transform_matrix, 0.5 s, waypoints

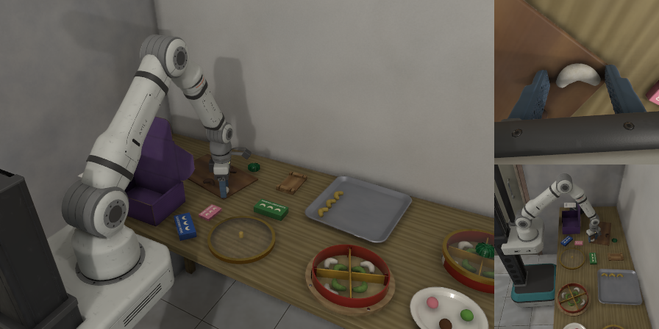R 582 12 21, 1 1 -100, -89 -46 -1, 58. Base. Camera -420 -696 835, 74 45 -51, 50 -87 -4
matrix: 0.458 -0.889 0.010 0.582 -0.889 -0.458 0.005 0.012 0.000 -0.012 -1.000 0.021; gripper: 0.058
base: 0.000 0.000 0.000

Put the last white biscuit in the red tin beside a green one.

matrix: 0.458 -0.889 0.003 0.581 -0.889 -0.458 0.006 0.012 -0.004 -0.005 -1.000 0.021; gripper: 0.049
